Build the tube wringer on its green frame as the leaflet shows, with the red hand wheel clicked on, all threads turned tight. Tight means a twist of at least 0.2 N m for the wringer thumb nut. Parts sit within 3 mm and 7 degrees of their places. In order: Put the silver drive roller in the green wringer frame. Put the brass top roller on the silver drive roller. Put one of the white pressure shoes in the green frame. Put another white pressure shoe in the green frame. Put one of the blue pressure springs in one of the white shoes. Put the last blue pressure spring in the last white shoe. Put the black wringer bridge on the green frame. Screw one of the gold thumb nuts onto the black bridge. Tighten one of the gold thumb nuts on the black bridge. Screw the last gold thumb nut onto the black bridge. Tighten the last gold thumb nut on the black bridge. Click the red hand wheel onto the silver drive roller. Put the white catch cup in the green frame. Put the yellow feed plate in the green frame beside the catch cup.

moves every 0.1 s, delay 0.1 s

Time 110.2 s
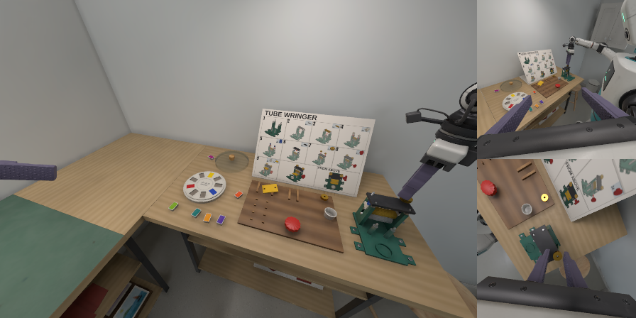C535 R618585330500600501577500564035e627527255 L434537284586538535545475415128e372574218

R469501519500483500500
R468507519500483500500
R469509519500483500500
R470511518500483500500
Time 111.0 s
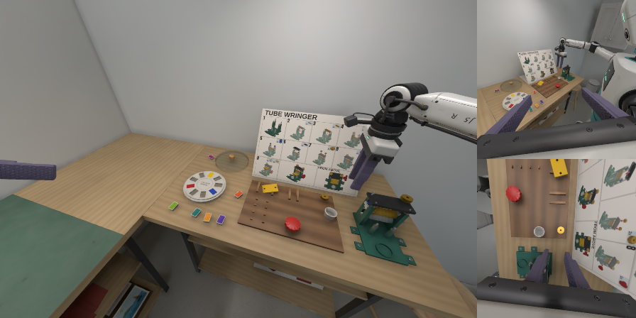C535 R592593345500600500534500594040e612529273 L434537284586538535545475415128e372574218

R477524515501483500500
R481527512500484500500
R486528508500485500500
R492525505501489500500
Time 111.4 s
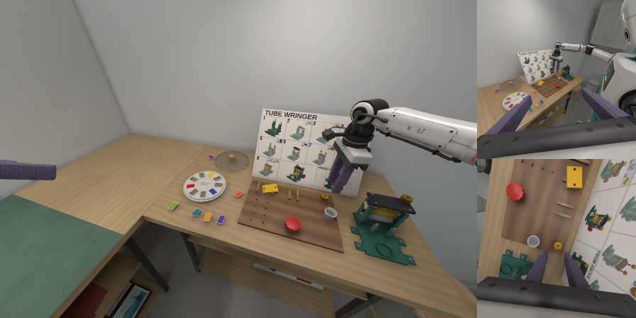C535 R584605351500600500510500600040e606534279 L434537284586538535545475415128e372574218

R497519502501494500500
R499510500500497501500
R500503500
hold
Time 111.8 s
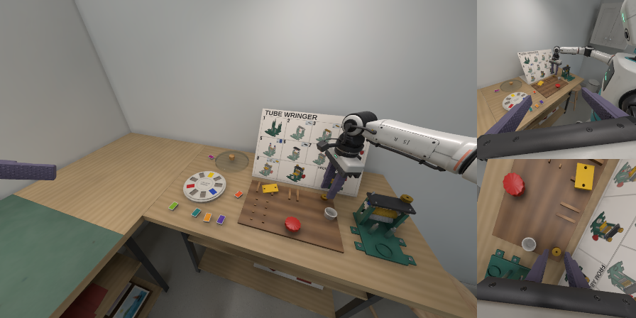C535 R583610351500600500503500600040e605537280 L434537284586538535545475415128e372574218

hold
R500507500500501499500
R500514500
R500517500
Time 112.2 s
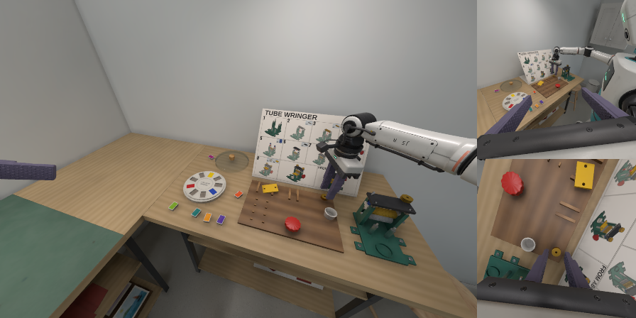C535 R583613351500600500504500600040e605538280 L434537284586538535545475415128e372574218

R500515500
R500509500
hold
hold
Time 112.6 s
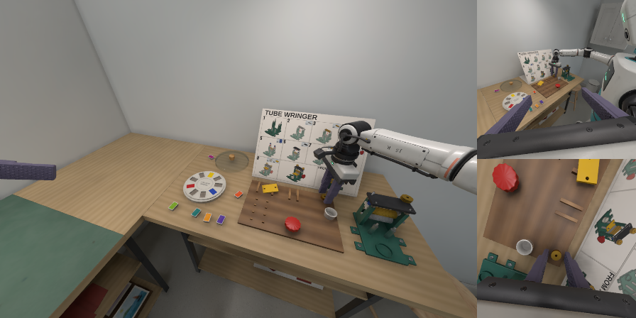C535 R583617351500600500504500600040e605540280 L434537284586538535545475415128e372574218

R500500500500500500460
hold
hold
hold
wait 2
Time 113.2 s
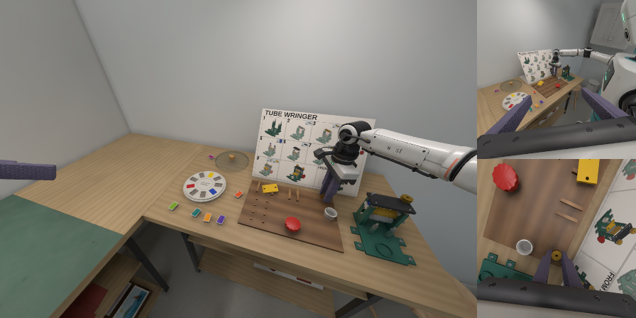C535 R583617351500600500504500600024e605540280 L434537284586538535545475415128e372574218

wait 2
R500492499500499500500
R501482499500497500500
R505473497500491500500
R508469493500485500500
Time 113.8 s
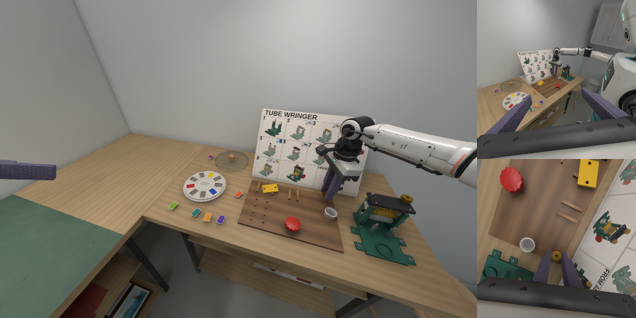C535 R584610351501600500497500600024e606537279 L434537284586538535545475415128e372574218

R512468489500483500500
R515469487500482500500
R517471486499481500500
R518473484499482500500
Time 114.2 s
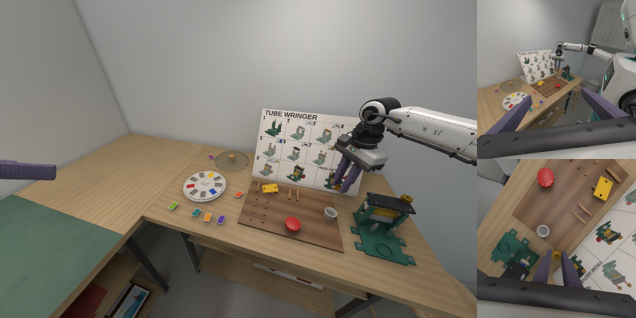C535 R590597345501600501470500595024e613531273 L434537284586538535545475415128e372574218

R519475483500482500500e515488484
R520476482500482500500e515488482
R521478482499482500500
R521483482499483500500
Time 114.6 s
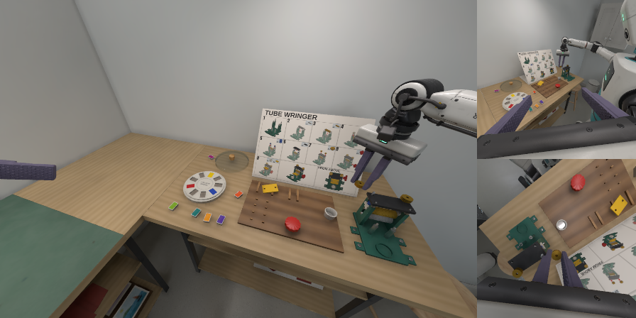C535 R599586338500600501445499584024e620527265 L434537284586538535545475415128e372574218

R517493485499487500500
R511502490500492500500
R505506496
R501505499
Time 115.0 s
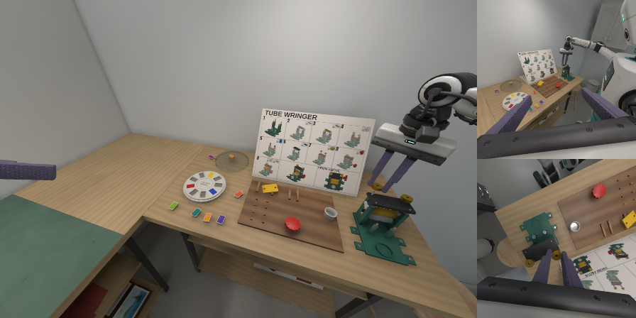C535 R604586333500600501434499575024e623527260 L434537284586538535545475415128e372574218

R500503500
hold
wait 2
R500501500
R500503500
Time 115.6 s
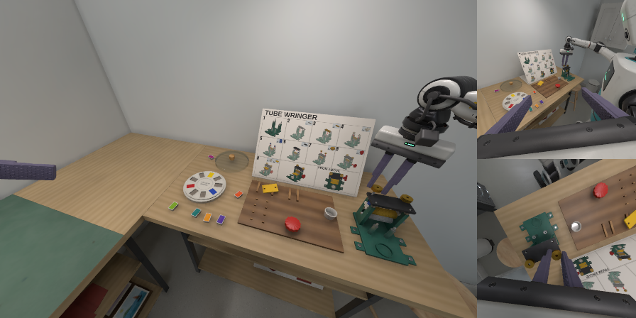C535 R604586333500600501435500576024e623528260 L434537284586538535545475415128e372574218

R500504500
R500504500
R500504500
R500504500
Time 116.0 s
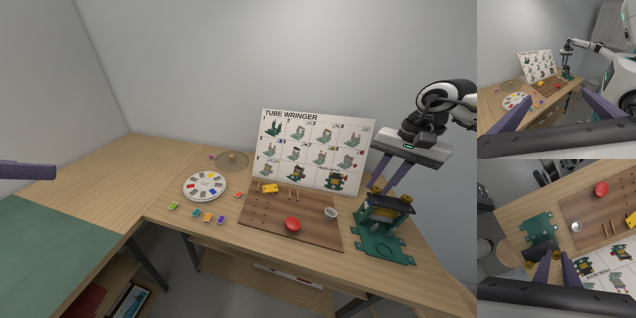C535 R604588333500600501435500576024e624528260 L434537284586538535545475415128e372574218

R500504500
R500504500
hold
hold
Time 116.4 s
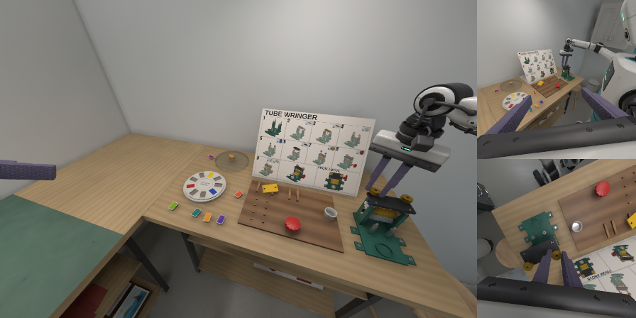C535 R604590333500600501435500576024e624529260 L434537284586538535545475415128e372574218

R500501500500521500500
R500501500500543500500
R500501500500552500500
R500501500500552500500
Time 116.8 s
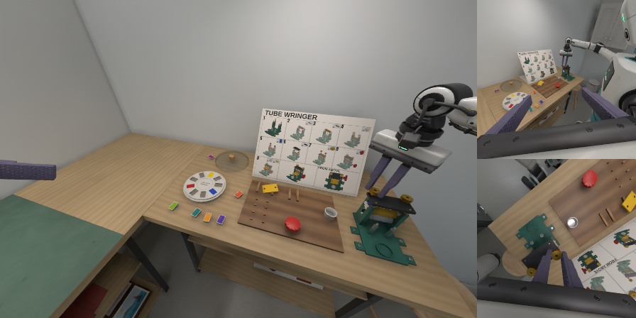C535 R604590333500600501471500596024e624529260 L434537284586538535545475415128e372574218

R500501500500552500500e499495500
R500501500500552500500
R500501500500552500500
R500501500500552500500
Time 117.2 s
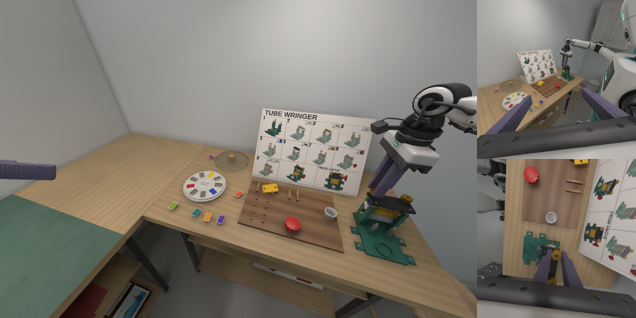C535 R604590333501600500547500588024e623527261 L434537284586538535545475415128e372573218

R500501500501553500500
R500501501501553500500
R500501501500552500500
R500501501500552500500e500497498
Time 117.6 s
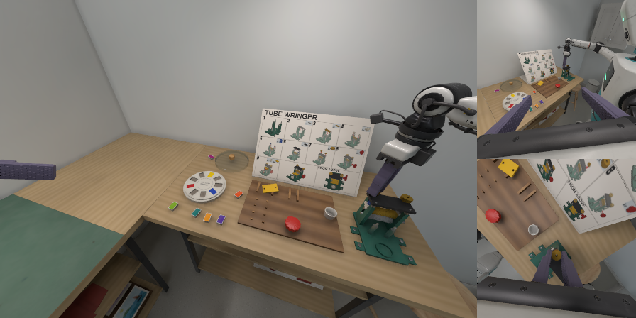C535 R604590333501600500596499528024e623527261 L434537284586538535545475415128e372573218

R500501501501552500500
R501501501501552500500
R501501501501552500500
R501501501501553500500
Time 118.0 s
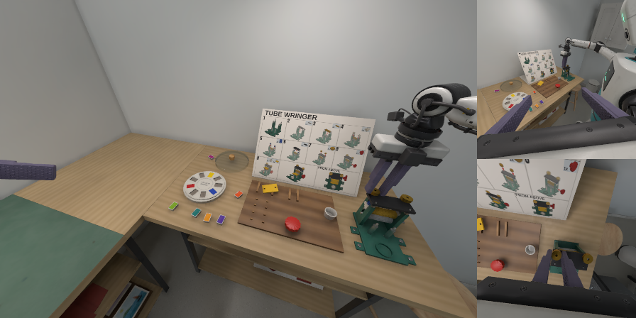C535 R604590333500600500588500452024e623527261 L434537284586538535545475415128e372574218

R501501501500553500500e499496500
R501501500500552500500
R500501500501552500500
R501501500501552500500
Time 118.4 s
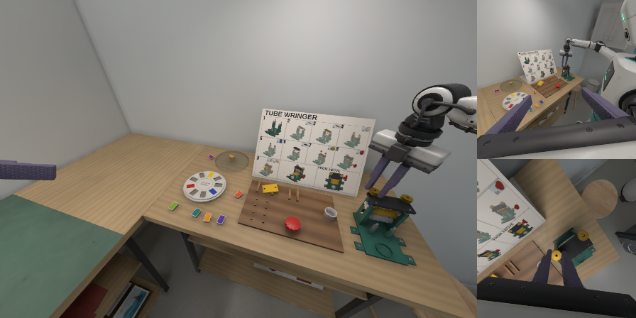C535 R604590333500600500527500404024e623526260 L434537284586538535545475415128e372574218

R501501500500552500500
R500501500500552500500e499496500
R500500500500553500500
R500501500500550500511
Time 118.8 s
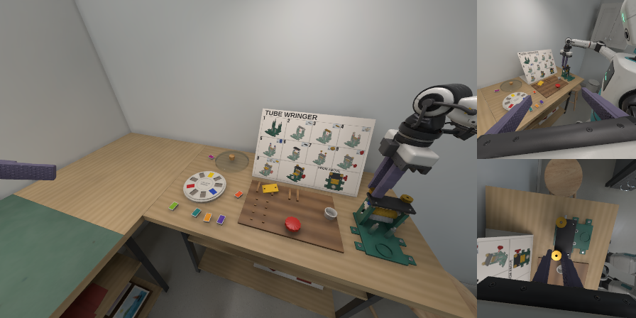C535 R604590333501600501451501413024e623525260 L434537284586538535545475415128e372574218

R500501500500536500500
R500501500500521500500
R500500500500509500500
hold
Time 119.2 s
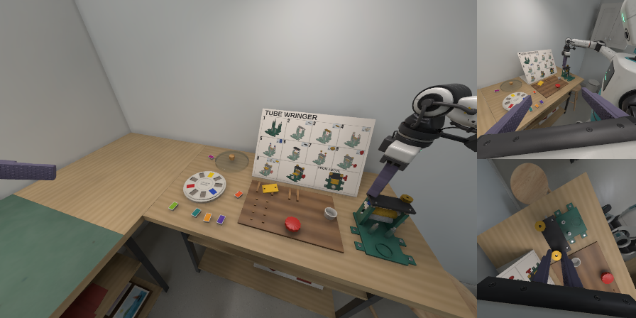C535 R604590333501600500417501445035e623524260 L434537284586538535545475415128e372574218

hold
R500500500
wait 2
R500500500500478500500
R500500500500456500500
